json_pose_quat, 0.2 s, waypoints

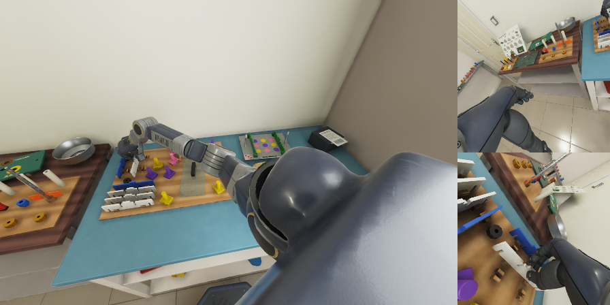R 750 -216 60, 31 -21 -93, 65 76 5, 0, tips 15 40 124, 24 55 126, 6 55 125, -10 40 63, -21 40 56. L 354 394 282, 0 0 -100, -100 0 0, 96, tips 15 12 123, 21 -106 124, 4 -106 125, -13 -107 122, -28 -104 102. Base. Head -52 44. Camera 84 -64 603, 44 -57 -70, -79 -62 0
{"right": {"position": [0.750, -0.216, 0.060], "rotation": [0.186, 0.342, 0.920, -0.044], "gripper": 0.000, "thumb": [0.015, 0.040, 0.124], "index": [0.024, 0.055, 0.126], "middle": [0.006, 0.055, 0.125], "ring": [-0.010, 0.040, 0.063], "little": [-0.021, 0.040, 0.056]}, "left": {"position": [0.354, 0.394, 0.282], "rotation": [0.002, 0.707, -0.708, 0.000], "gripper": 0.096, "thumb": [0.015, 0.012, 0.123], "index": [0.021, -0.106, 0.124], "middle": [0.004, -0.106, 0.125], "ring": [-0.013, -0.107, 0.122], "little": [-0.028, -0.104, 0.102]}, "base": [0.000, 0.000, 0.000], "head": [-0.906, 0.769]}

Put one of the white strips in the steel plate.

{"right": {"position": [0.743, -0.225, 0.134], "rotation": [0.189, 0.347, 0.918, -0.041], "thumb": [0.017, 0.057, 0.117], "index": [0.022, 0.045, 0.122], "middle": [0.005, 0.047, 0.121], "ring": [-0.010, 0.041, 0.058], "little": [-0.020, 0.041, 0.053]}, "left": {"position": [0.354, 0.395, 0.283], "rotation": [0.001, 0.707, -0.708, 0.000]}}
